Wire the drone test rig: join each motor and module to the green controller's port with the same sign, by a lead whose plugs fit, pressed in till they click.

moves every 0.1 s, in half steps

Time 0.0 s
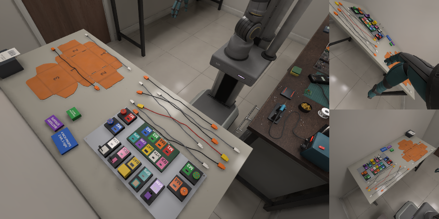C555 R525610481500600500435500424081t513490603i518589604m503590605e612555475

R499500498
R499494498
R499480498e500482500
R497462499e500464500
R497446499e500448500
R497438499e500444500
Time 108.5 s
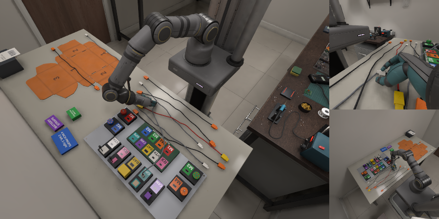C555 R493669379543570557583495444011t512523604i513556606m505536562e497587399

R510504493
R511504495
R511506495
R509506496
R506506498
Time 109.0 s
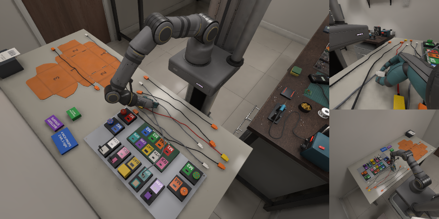C555 R496670378543570557583495444011t512523604i513556606m505536562e498587398

R504504498
hold
hold
hold
R496492502
R494486502
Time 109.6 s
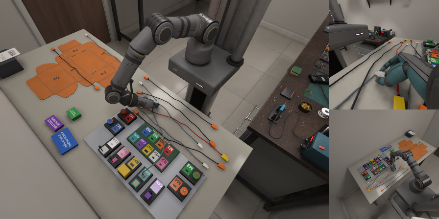C555 R496670377543570557583495444011t512523604i513556606m505536562e498587398

R490482507
R486486508
R486492508
R489500505
R494504502
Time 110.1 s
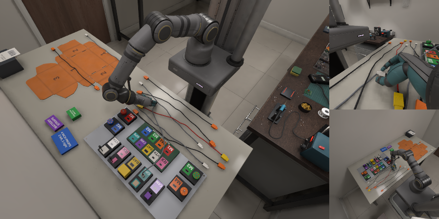C555 R493668379543570557583495444011t512523604i513556606m505536562e497586399

R498508501
hold
R500504500
R502504499
R506504498
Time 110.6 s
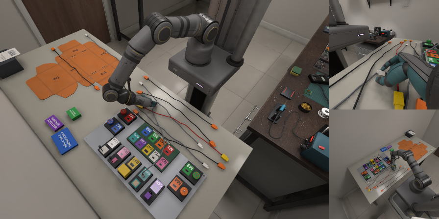C555 R494669379543570557583495444011t512523604i513557606m505536562e497587399

R507506497
R507506497i499499499
R507506497
R507508497
Ri499499500
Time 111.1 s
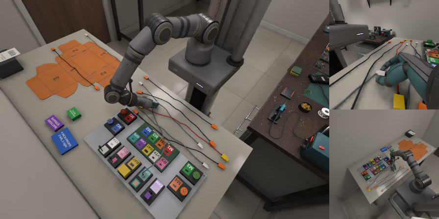C555 R495670378543570557583495444011t512522604i513556605m505536562e498587399

Ri499499500
R501502502
hold
Ri500499500
R500500500
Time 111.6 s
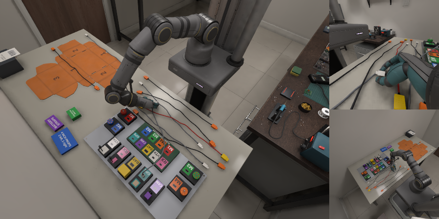C555 R495671378543570557583495444011t512522604i512556605m505536562e498588398

hold
hold
hold
R498494501
R498490501i500501500
R494486502
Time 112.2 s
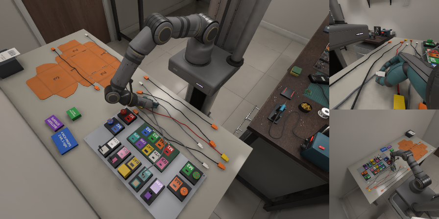C555 R495670378543570557583495444011t512522604i513556605m505536562e498587398

R491486504
R489490505e504496498
R490498507
R493504505
R496510502
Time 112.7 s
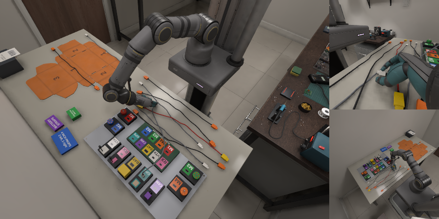C555 R494669379543570557583495444011t512522604i513557605m505536562e498587398

R498510501
R500512500i500499500
R500512500i499497500
hold
Ri500498500
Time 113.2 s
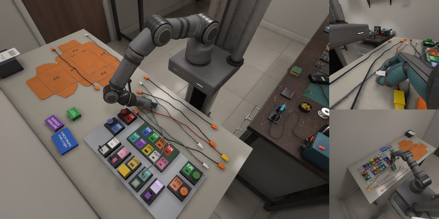C555 R494671378543570557583495444011t512522604i512556605m505536562e497589398

hold
hold
Ri500500499
Ri500501500
Ri500501500
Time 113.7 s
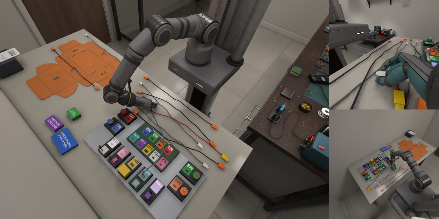C555 R494671378543570557583495444011t512522604i513556605m505536562e497589398

hold
hold
hold
hold
R500502500500496500500
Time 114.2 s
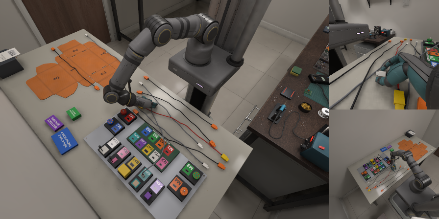C555 R494671378543570557583495444011t512522604i513557605m505536562e497589398

R501506497500494500500t501502500i500498500
R502510495t500504499i500496499
R501510493t500501500i499499500
R504508494t499504499i500496499
R505506496t499510497i502491497m500500498
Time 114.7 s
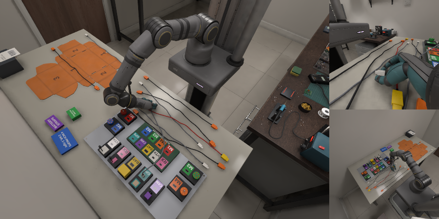C555 R494672377541570558584495446007t516525604i513553605m505536562e498590397

Rt499517495i503485495m501500497
hold
Ri501491497m500500497
Ri500490496
Rt498511496m500500497
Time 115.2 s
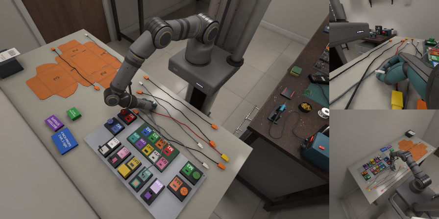C555 R494672377541570558584495446000t516531603i514548603m505536558e498590397

Rt498512496i501489496
Rm500500497
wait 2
Rt499507498i501494498
Rt500500499i500500499m500500501
Rt500499500i500501500
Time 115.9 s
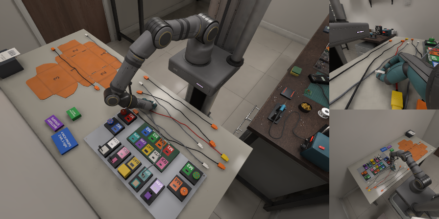C555 R494672377541570558584495446000t516530603i514548603m505536554e498590397

Rt500499500i500501500
R500498500
R500494500
R496486502497504497500t499500500i500501500
R493478503493508490500
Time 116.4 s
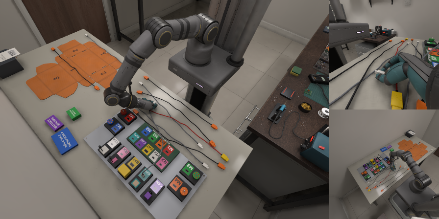C555 R494672377542570557584495446002t516529603i514549603m505536555e498590397

R487476506489516481500
R483480507485522471500
R482486508485524471500
R483490507488518477500
R489494505492512486500
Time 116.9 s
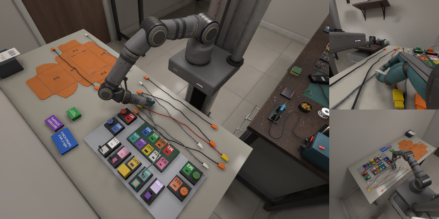C555 R492668378560567544573476436002t516529603i514550603m505536555e493593403

hold
hold
hold
Ri499499501
hold
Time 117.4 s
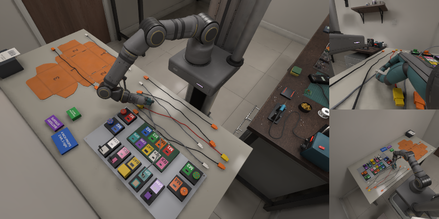C555 R491667378563566541571473435002t516529603i514550604m505536555e492594404

Ri500499500
R499500498
hold
Ri500499499
hold
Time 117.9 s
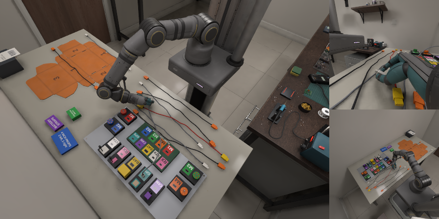C555 R491667378563566542571473435002t516529603i514549604m505536555e492595404

hold
hold
hold
R502504499
R506510498
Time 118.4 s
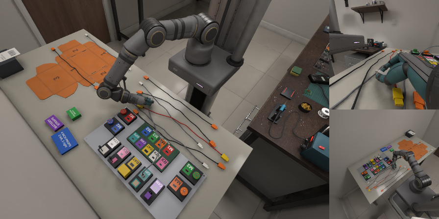C555 R491668378563566542571473435002t516528603i514549603m505536555e492595404

R509518496t500501499
R511524495
R508522494
R505516496
R503508497
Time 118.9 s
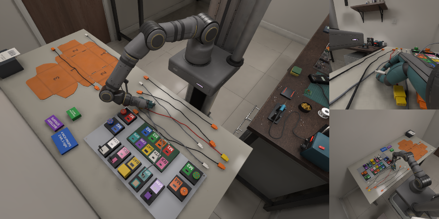C555 R493672377563566542571473435001t516529603i514549603m505536555e492597403

Rt500497500i500503500
Rt499492501i500508501m500500502
Rt497490502i500510502
Rt495488503i499506502m500498503
R499500503t494488502m500500505
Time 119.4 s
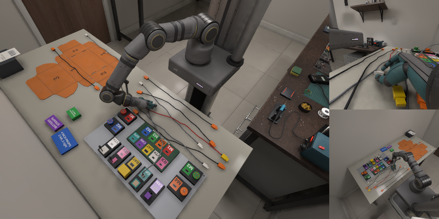C555 R493672376563566542571473435009t517526603i513558605m505536557e492598403

R499496503t493487502
R497490503t492487502m500500502
R494482507t492487501i500501500m500501501
R491476508t492488501m500501501
R489478509t494492500
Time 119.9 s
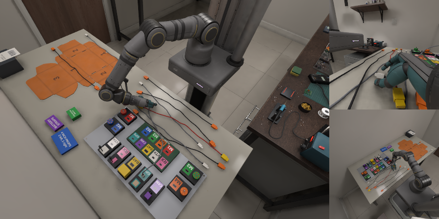C555 R493669377563566542571473435021t510514605i513559605m505536562e492595404

R490484507t499500500
Rt504507500
R496498502t504508500i500499500
hold
Rt502505499i500497500
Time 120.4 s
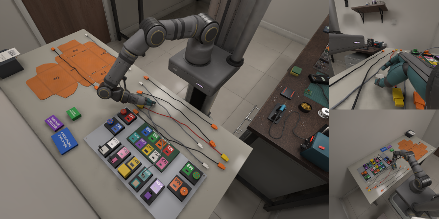C555 R491668378563566542571473435017t512518605i513559605m505537562e492594404

Rt501504499
Rt501509498i501492498m500500499
Rt500501500i500499500m500500501
Rt501505499i501494499m500500499
Rt500499501i499501501m500500501
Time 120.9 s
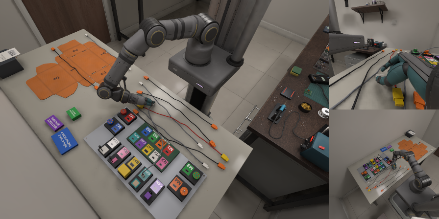C555 R491668378563566542571473435007t513525604i513553605m506537562e492595404

Rt500503499i500497499m499500500
Rt501510497i501491497m500500498
Rt500499500i500501500m500500501
Rm500500501
Rt499494502i499506502
